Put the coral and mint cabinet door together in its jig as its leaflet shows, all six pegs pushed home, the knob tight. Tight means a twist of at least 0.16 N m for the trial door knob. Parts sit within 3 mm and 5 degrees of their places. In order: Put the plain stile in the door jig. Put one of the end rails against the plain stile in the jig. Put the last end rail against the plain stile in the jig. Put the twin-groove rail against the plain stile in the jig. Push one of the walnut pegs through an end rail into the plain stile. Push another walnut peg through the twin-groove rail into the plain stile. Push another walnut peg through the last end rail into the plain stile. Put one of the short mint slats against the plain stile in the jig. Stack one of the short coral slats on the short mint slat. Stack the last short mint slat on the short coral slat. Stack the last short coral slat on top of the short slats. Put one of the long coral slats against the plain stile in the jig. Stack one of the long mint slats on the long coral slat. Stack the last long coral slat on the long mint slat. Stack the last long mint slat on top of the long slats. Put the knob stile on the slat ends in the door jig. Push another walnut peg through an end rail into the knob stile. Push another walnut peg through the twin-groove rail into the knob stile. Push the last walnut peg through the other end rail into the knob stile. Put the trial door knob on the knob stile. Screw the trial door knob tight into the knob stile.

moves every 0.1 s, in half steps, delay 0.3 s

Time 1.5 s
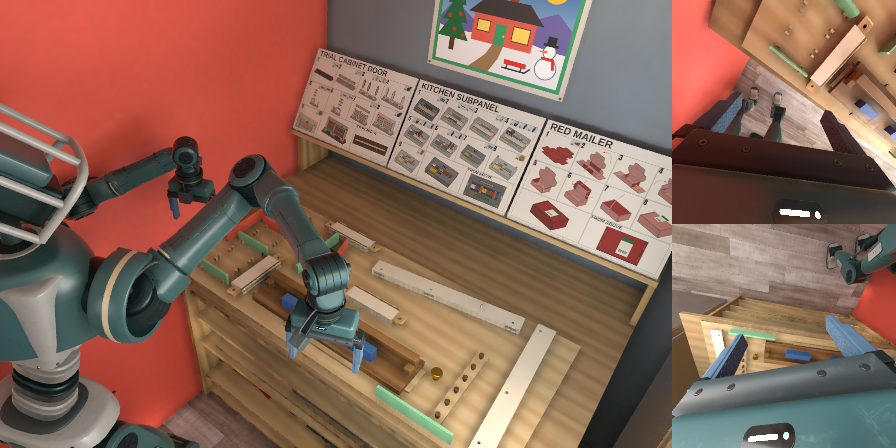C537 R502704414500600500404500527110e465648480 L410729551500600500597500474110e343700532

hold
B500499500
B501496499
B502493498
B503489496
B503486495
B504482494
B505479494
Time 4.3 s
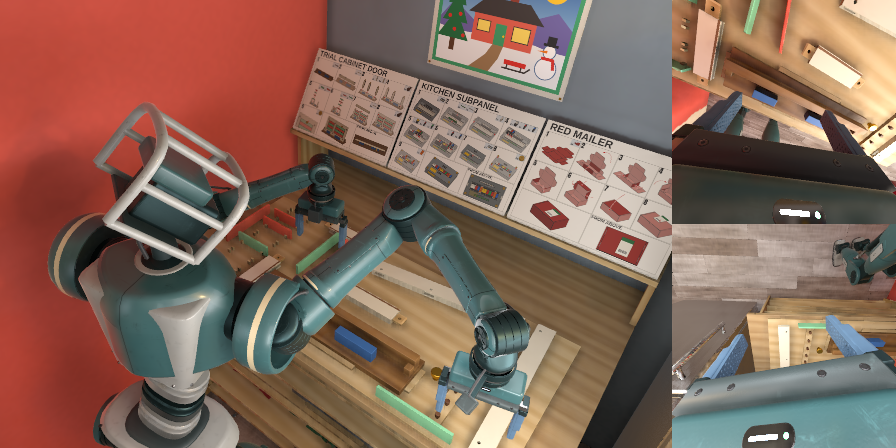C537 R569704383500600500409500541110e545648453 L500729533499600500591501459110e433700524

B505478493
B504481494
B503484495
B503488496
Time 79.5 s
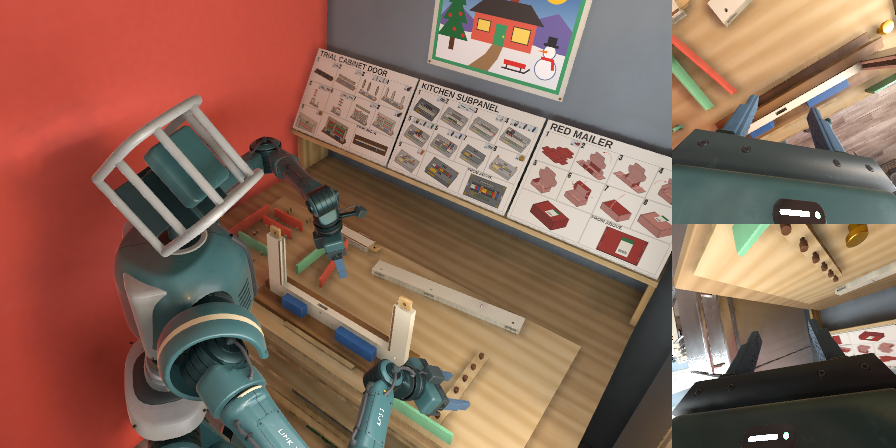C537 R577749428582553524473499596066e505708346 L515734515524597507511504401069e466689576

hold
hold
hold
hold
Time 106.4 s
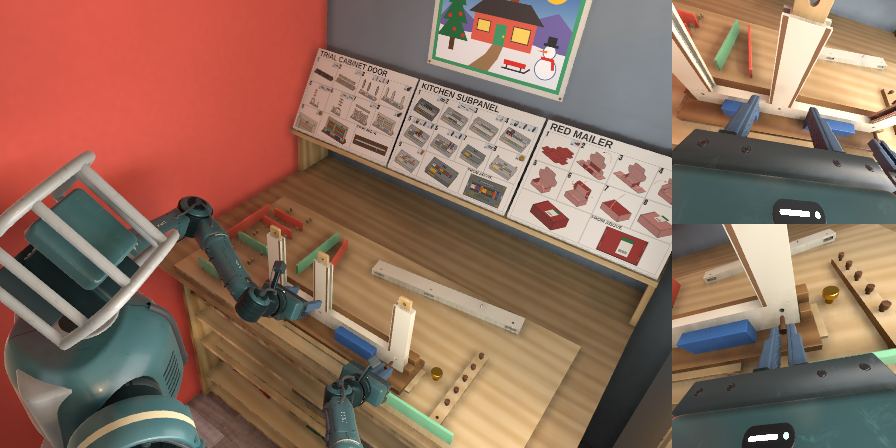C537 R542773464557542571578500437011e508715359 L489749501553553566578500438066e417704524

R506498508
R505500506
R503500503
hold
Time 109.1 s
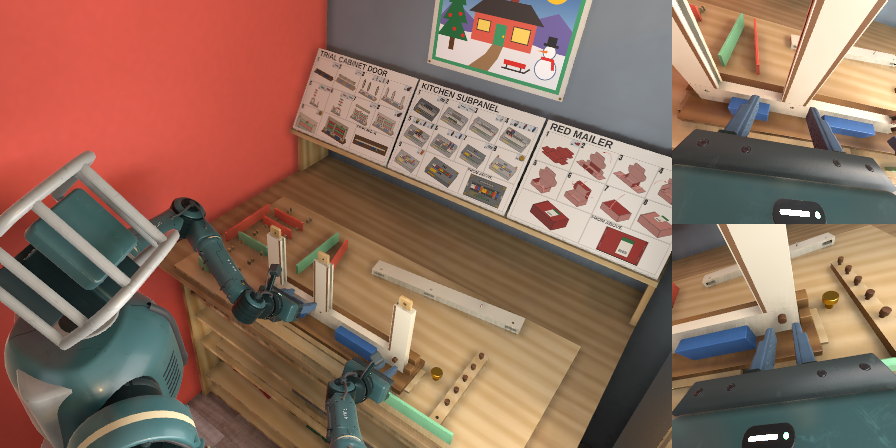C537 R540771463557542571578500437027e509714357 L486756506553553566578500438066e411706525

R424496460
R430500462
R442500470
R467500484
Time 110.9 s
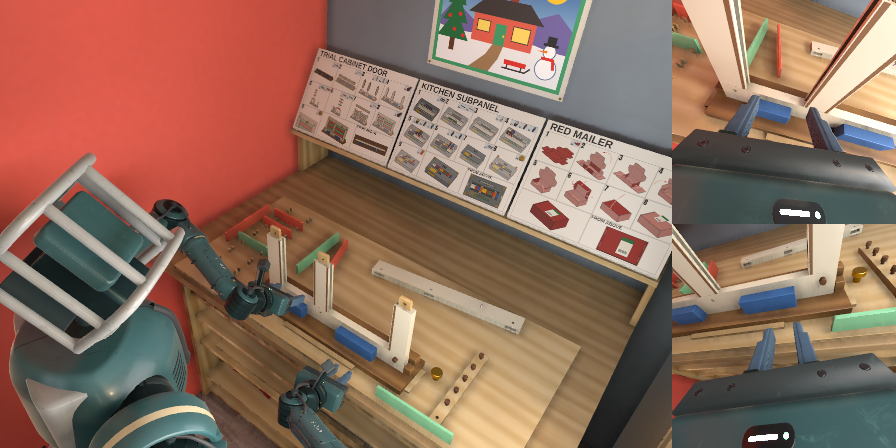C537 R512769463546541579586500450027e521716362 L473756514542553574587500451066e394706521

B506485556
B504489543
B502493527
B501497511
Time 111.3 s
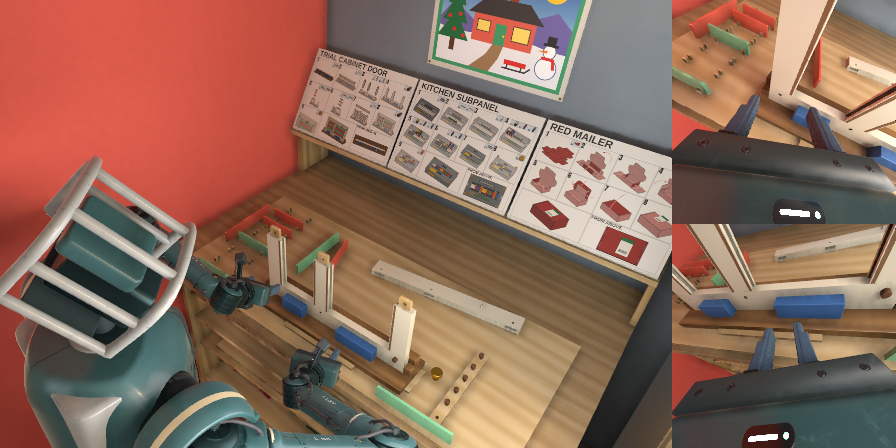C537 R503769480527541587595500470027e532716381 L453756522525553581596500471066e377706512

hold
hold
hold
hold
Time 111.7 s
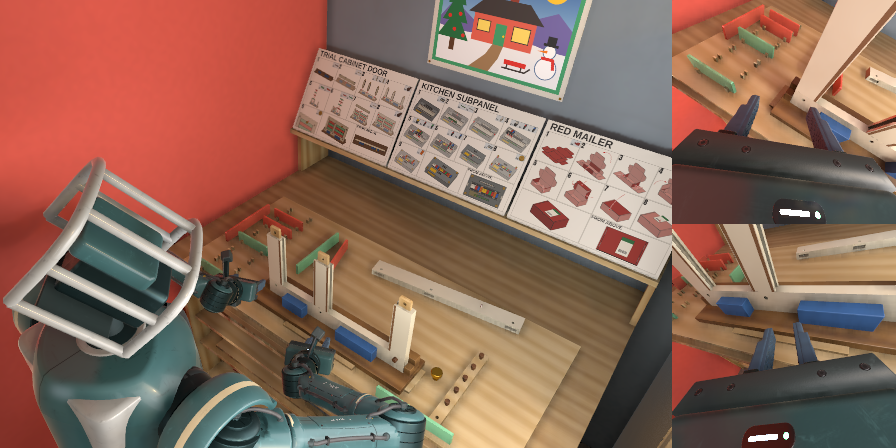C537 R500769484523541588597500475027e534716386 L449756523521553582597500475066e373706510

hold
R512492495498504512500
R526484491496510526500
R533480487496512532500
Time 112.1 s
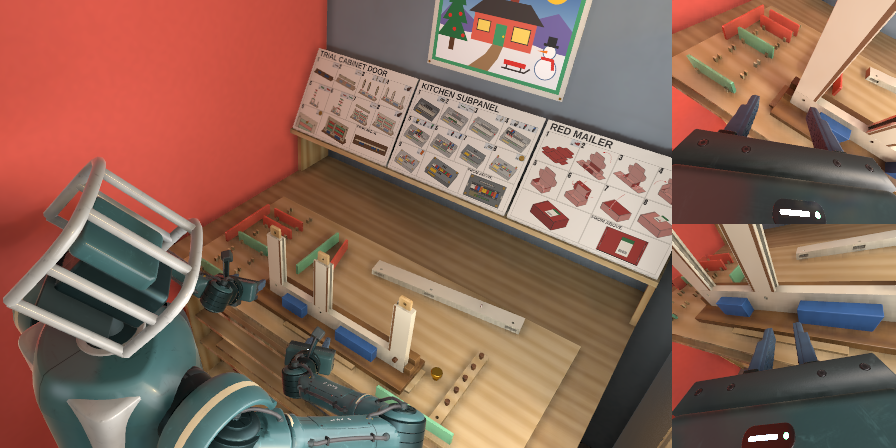C537 R500769484523541588597500474027e534716386 L449756523521553582597500475066e373706510

R535480488494514534500
R536478486494516534500
R536478484494516534500
R534480483495516532500
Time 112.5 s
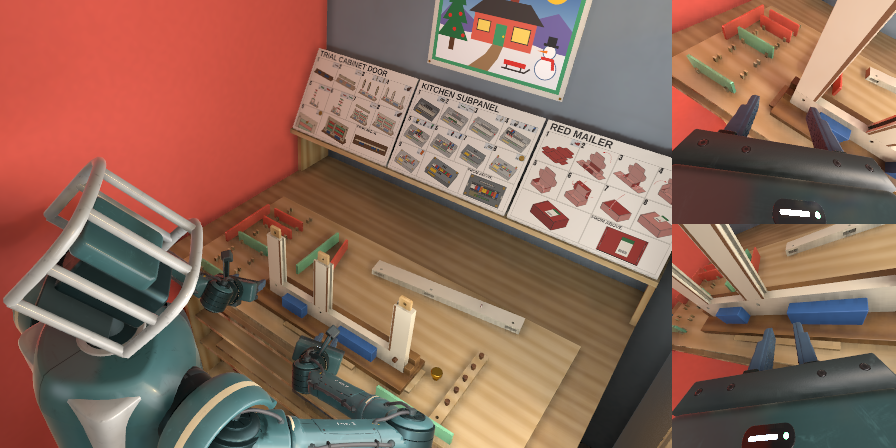C537 R507765481521550584591523464027e538711379 L449756523521553582597500475066e373706510

R534480483495516532500
R533482481493518531500
R534482477492520533500
R534484477493518531500
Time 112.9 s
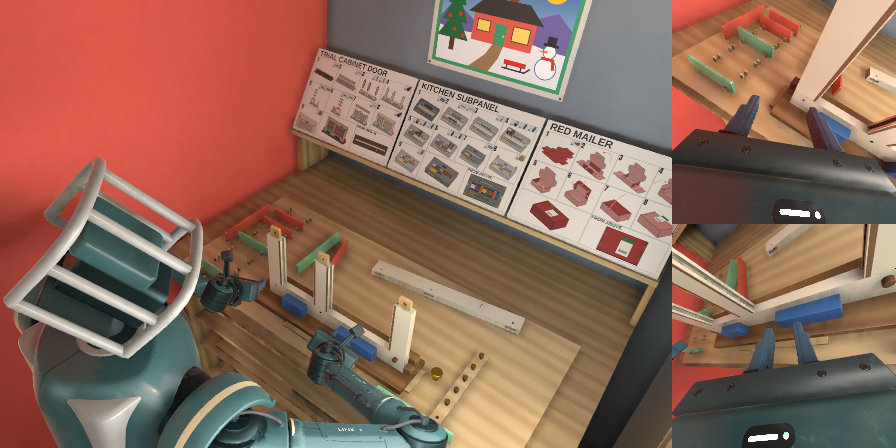C537 R515760477518557580577542453027e541706372 L449756523521553582597500475066e373706510

R534484477493520529500
R533484474493520529500
R531488472491520531500
R534488471491522531500
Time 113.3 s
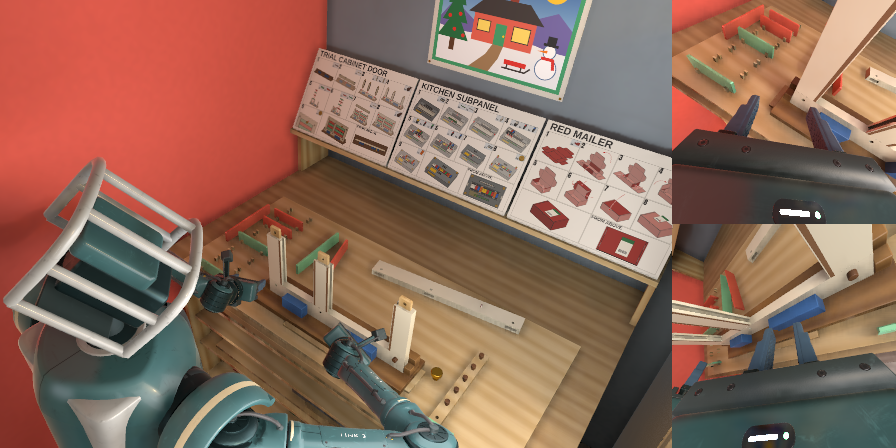C537 R522757472515565575558556440027e542700366 L449756523521553582597500475066e373706510

R533490468491522529500
R531494466492524527500
R531496467490524526500
R531500467489524528500
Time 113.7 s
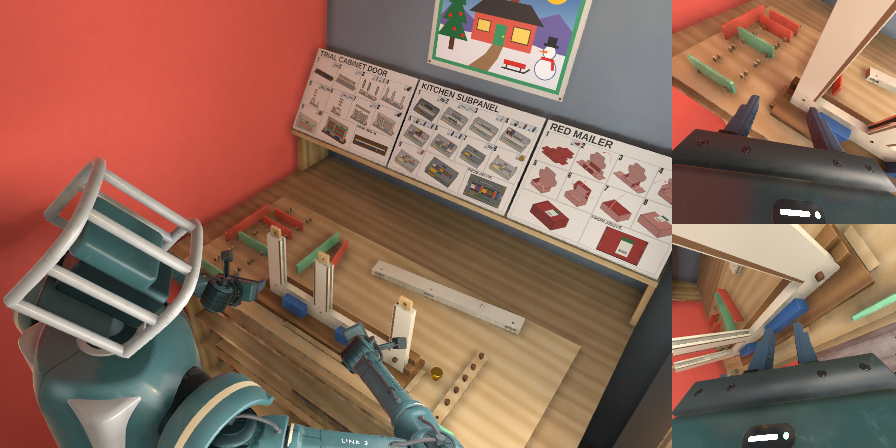C537 R529754465511572569534562430027e543696358 L449756523521553582597500475066e373706510

R531502467490524526500
R531504466491524524500
R531508467491526524500e498488479
R533512468488526526500
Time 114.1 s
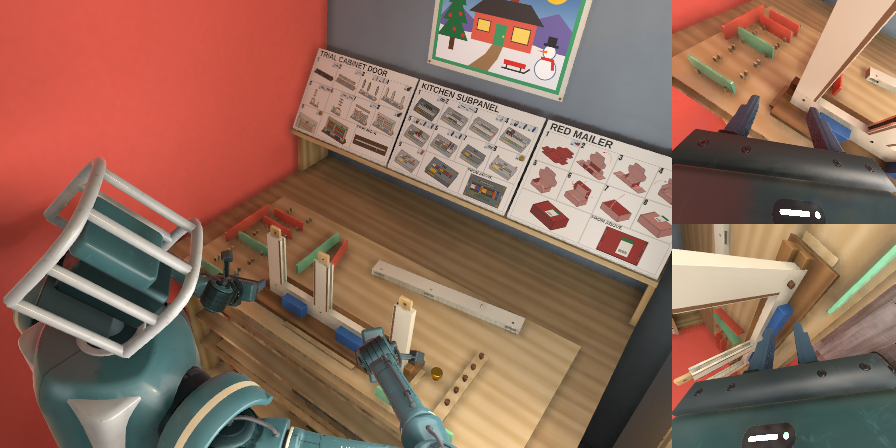C537 R535754458508578562507562422027e543693352 L449756523521553582597500475066e373706510

R536514471489526524500
R537516476489526522500
R536516477489528524500
R537516480487528523500
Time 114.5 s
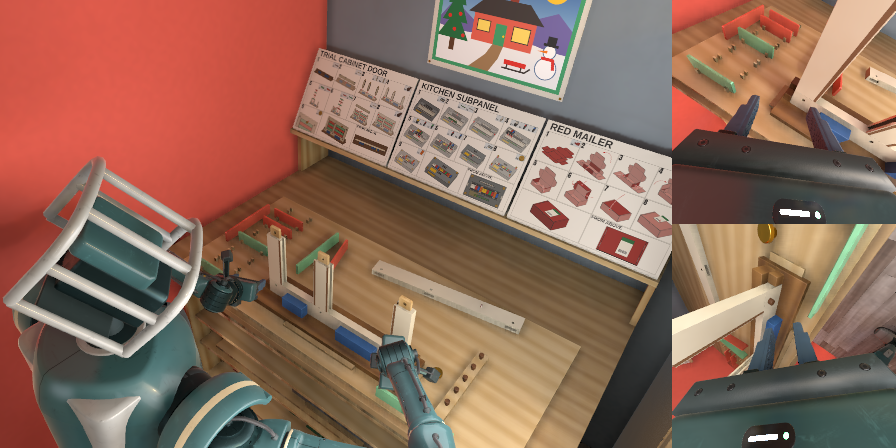C537 R542756452505583556484556419027e542691348 L449756523521553582597500475066e373706510

R539518482487528521500
R539518487488528519500
R539520489488530519500
R540520491486530519500
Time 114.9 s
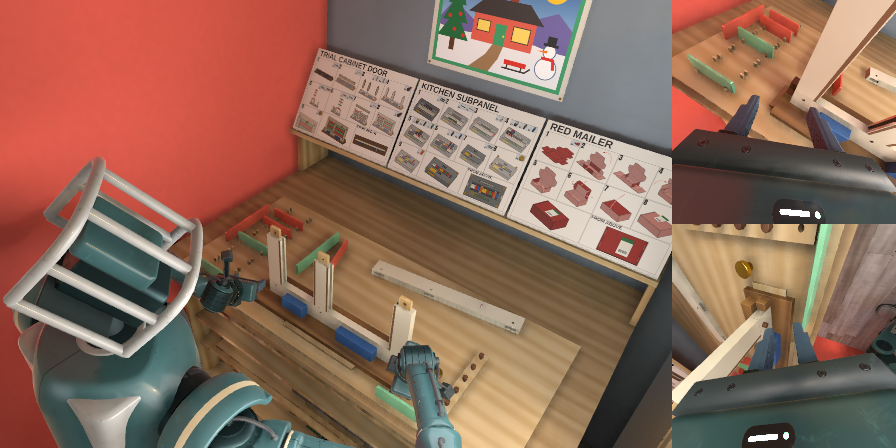C537 R550760447501588548458544421027e542692349 L449756523521553582597500475066e373706510

R542518494486530519500
R541516496487530517500
R541516496487530515500
R542516498487530515500
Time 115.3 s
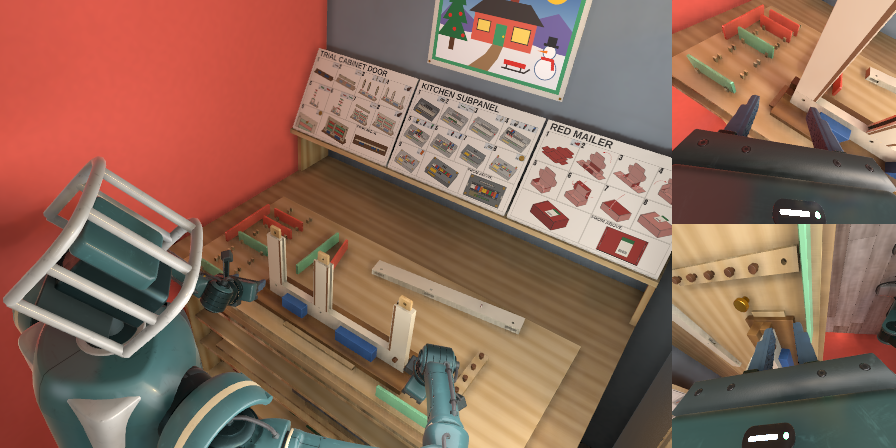C537 R558764445498592540436529429027e543693353 L449756523521553582597500475066e373706510

R542516500485532514500e503500545
R542514500485532514500
R543512503485532514500
R539514501486528512500
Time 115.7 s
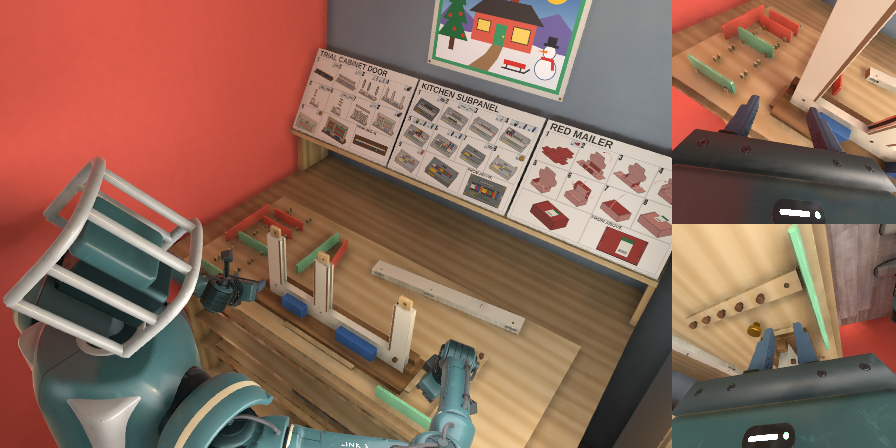C537 R567767444495595531418514444027e543694360 L449756523521553582597500475066e373707510

R534512504487524509500
R520506502493516504500
hold
hold
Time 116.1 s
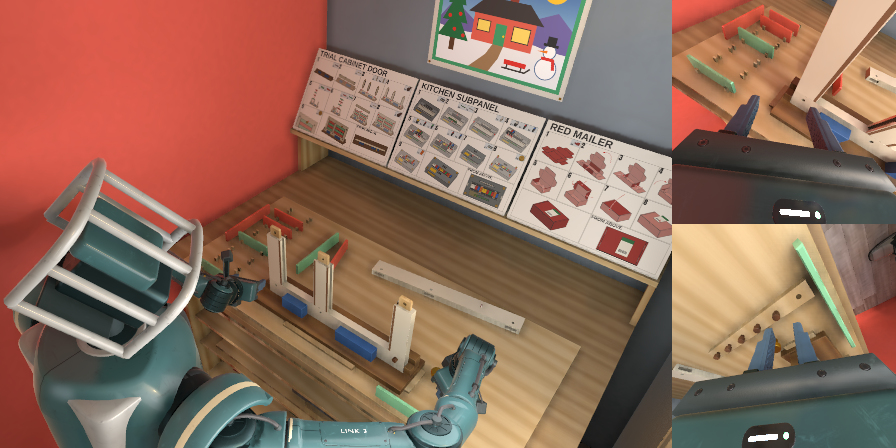C537 R576770445491597523408501462027e543696370 L449756523521553582597500475066e373707510

hold
R502500501
hold
R499510502
R500530508
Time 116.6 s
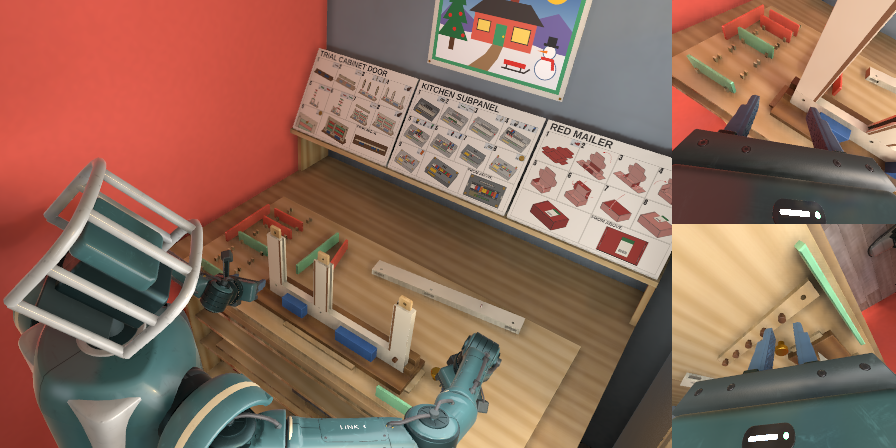C537 R577770444491597523407500464027e543696371 L449756523521553582597500475066e373707510

R502544509501502498500
R500546506
R500534500
hold
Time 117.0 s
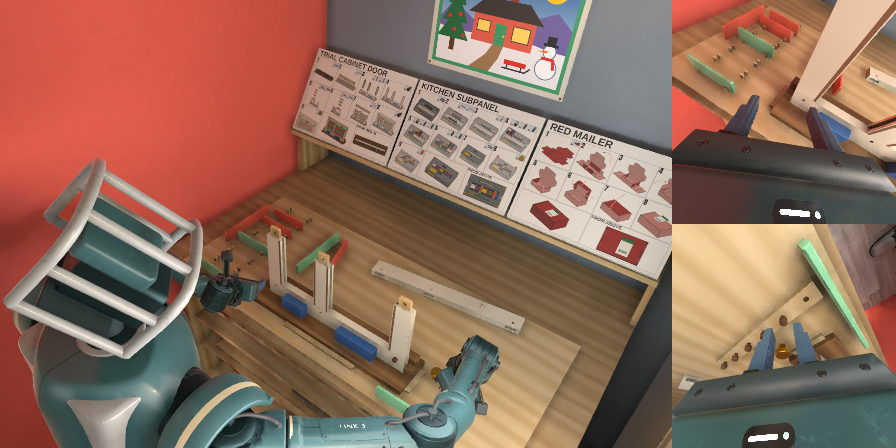C537 R577775446492597523406501465027e542699373 L449756523521553582597500475066e373707510

R500504500
hold
R500500500500500500473
hold
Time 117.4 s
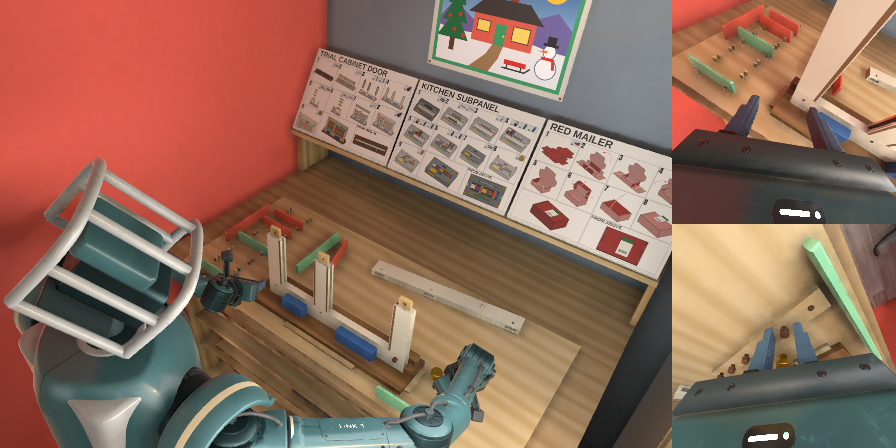C537 R577780446493597523406501465027e541701374 L449756523521553582597500475066e373707510

hold
hold
hold
hold
R500492500
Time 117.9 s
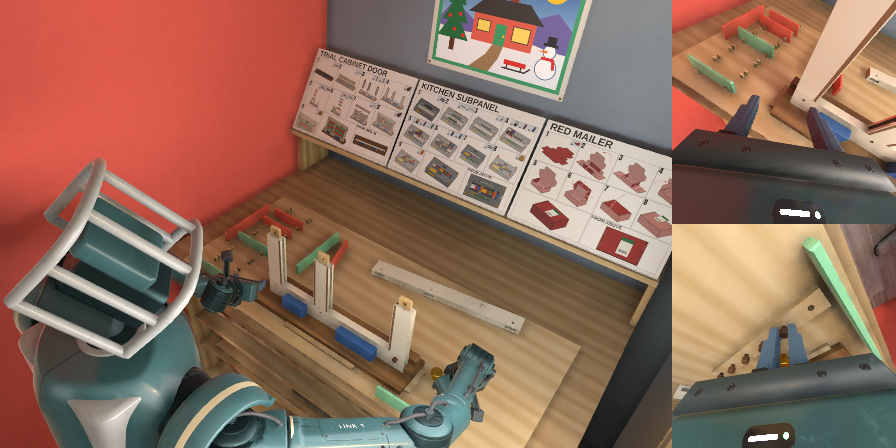C537 R577780446492597523406501465012e541701374 L449756523521553582597500475066e373707510

R500482500
R500468500
R500456500e506474493
R500460500
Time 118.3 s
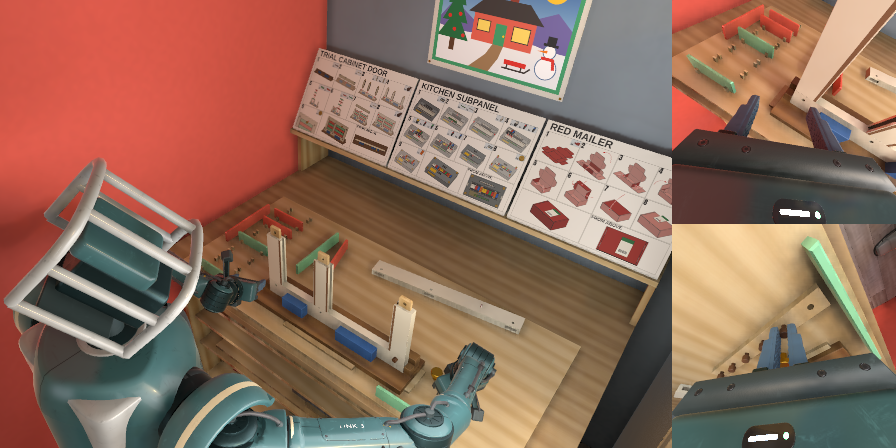C537 R577778446493597523406501465011e542700374 L449756523521553582597500475066e373707510

hold
R500498500
hold
R500500500
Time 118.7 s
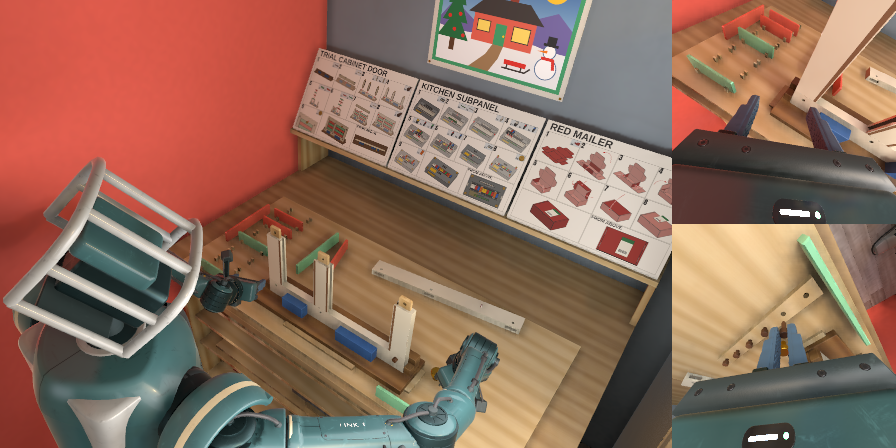C537 R577771446493597523406501465011e543696372 L449756523521553582597500475066e373706510

hold
hold
R501500498
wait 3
R484490506506490493500
R468478509510480486500
R457470512513474483500
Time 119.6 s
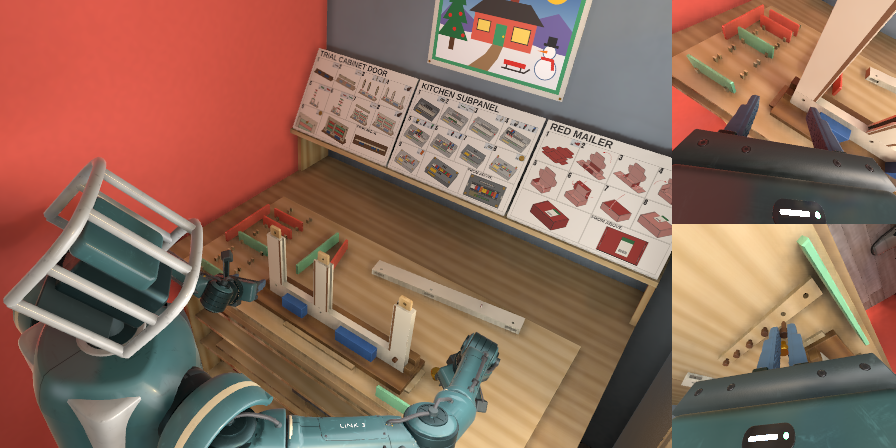C537 R577771446492597523406501465011e543696372 L449756523521553582597500475066e373707510

R454470515514474481500
R454474515513474479500
R453472517513474479500
R453474517513472479500
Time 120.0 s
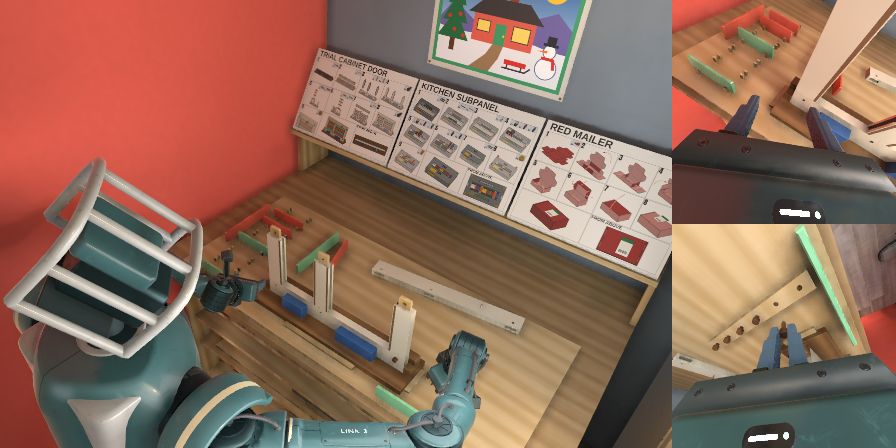C537 R570766448498596529413513452011e543693364 L449756523521553582597500475066e373706510

R453476517511472478500e501482484
R451476518509474476500
R452478521509476476500
R452480521509476476500
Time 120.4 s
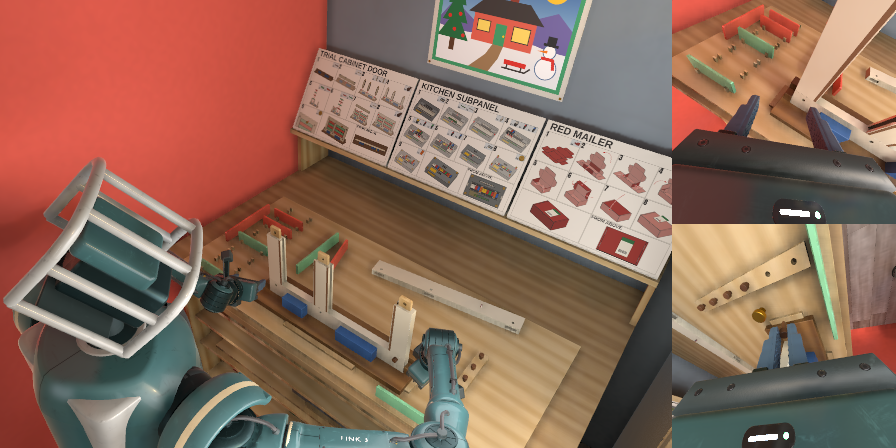C537 R558760452508592539430534437011e544690359 L449756523521553582597500475066e373707510

R452482521509476476500
R451484523508476475500
R451486523506476473500
R451488525504476472500
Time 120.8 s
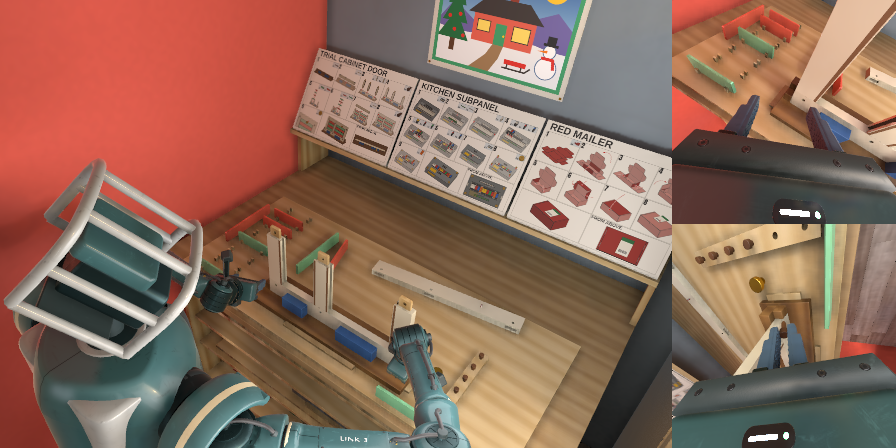C537 R549756456516587546448547429011e544689358 L449756523521553582597500475066e373707510

R451490525504478472500
R451492525504478472500
R450494527505478470500
R452496527505480470500
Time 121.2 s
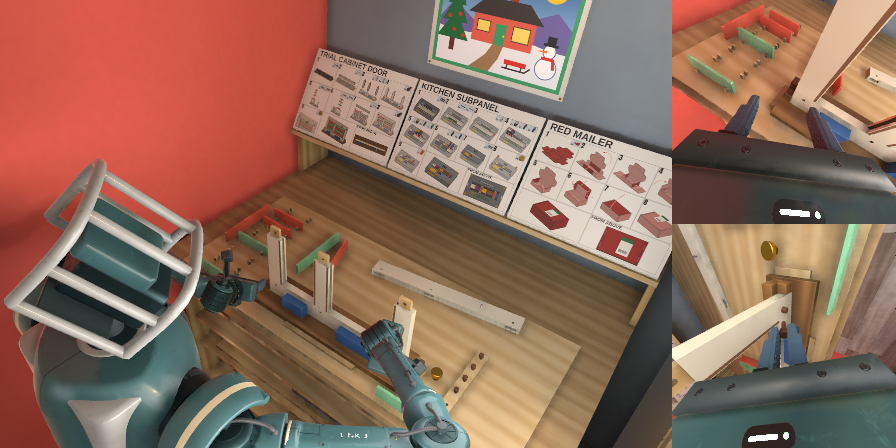C537 R537753462526580554475559424011e544689363 L449756523521553582597500475066e373707510

R454498528505480470500e493502550
R453502530502480471500e492500554
R453502532501482469500e488510561
R453506530501484469500e486514561
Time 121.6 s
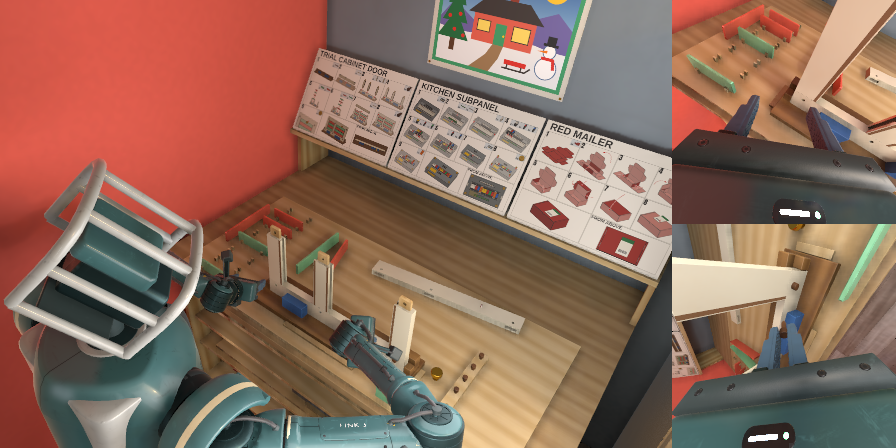C537 R528752467533573560498564423011e543690372 L449756523521553582597500475066e373707510

R455508530501484469500
R457510533499484468500
R459514533500484466500
R460518534498484466500
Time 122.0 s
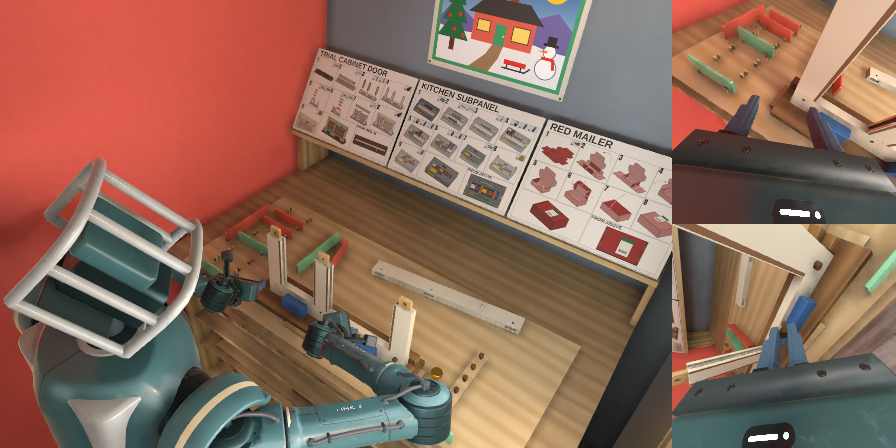C537 R517753475541563566526561425011e540693385 L449756523521553582597500475066e373707510

R460518534498486466500
R462520535498486466500
R464522535497488468500
R466524538497488468500
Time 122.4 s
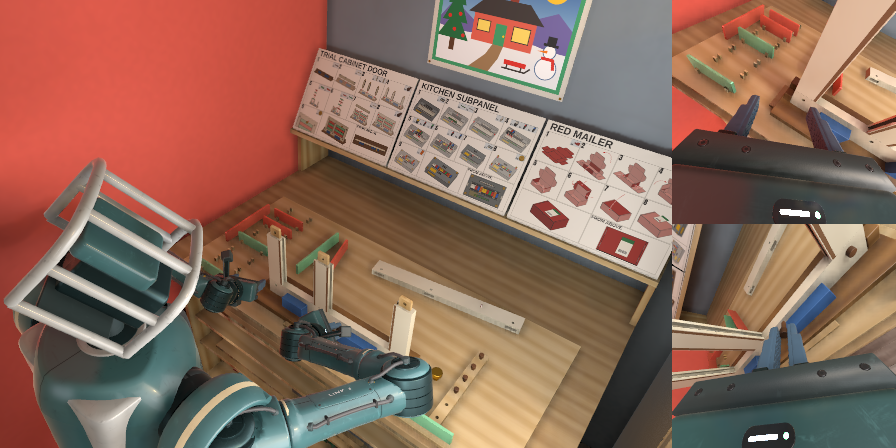C537 R509756482547554569546552428011e533696400 L449756523521553582597500475066e373707510

R468526536496490465500
R470530537496490465500
R474530538496490465500e443516552
R476532539494492465500e440520547
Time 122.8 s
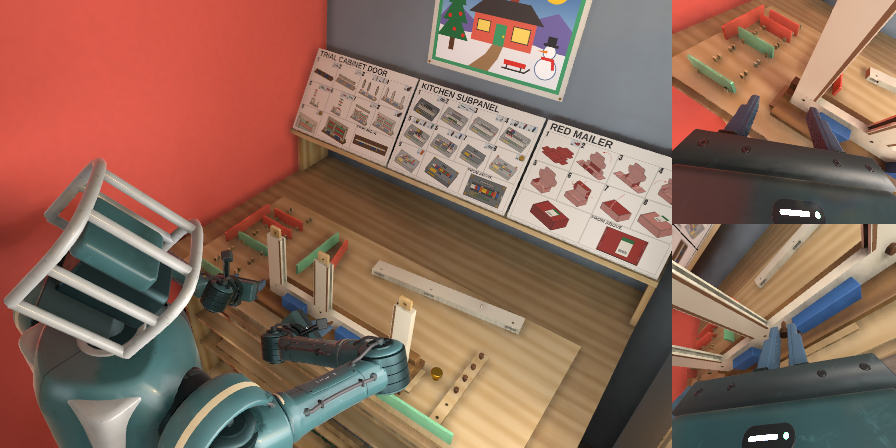C537 R501762491554542573565533432011e524701413 L449756523521553582597500475066e373707510

R480530538493494467500
R485530535495494469500e451538525
R490526533496494472500e461542513
R494516519496498484500e478528504
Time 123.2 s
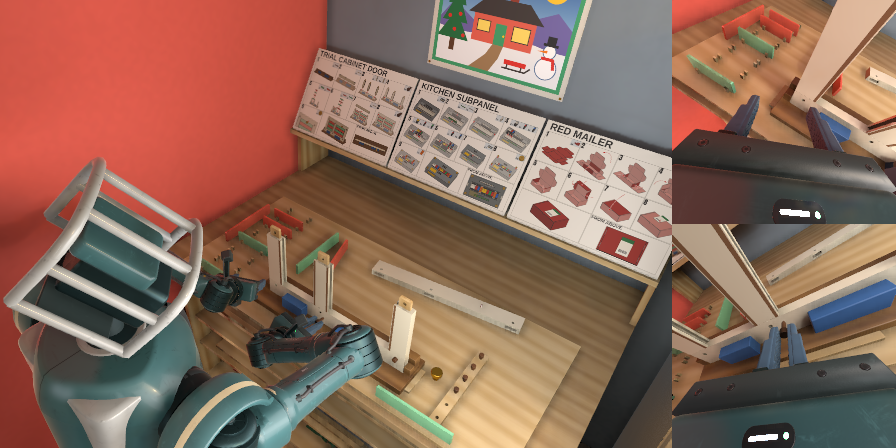C537 R497767498559532574574515435011e511706423 L449756523521553582597500475066e373706510

hold
R500500500500500500500
hold
R500500500
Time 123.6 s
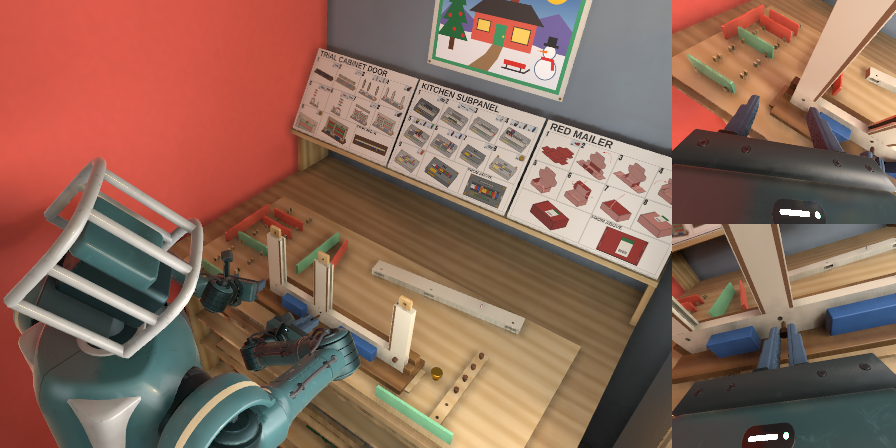C537 R495772504562524575577500436011e506712424 L449756523521553582597500475066e373706510

R501498504501498498500
R501496511502498499500
R503498511
R504500507e504510493
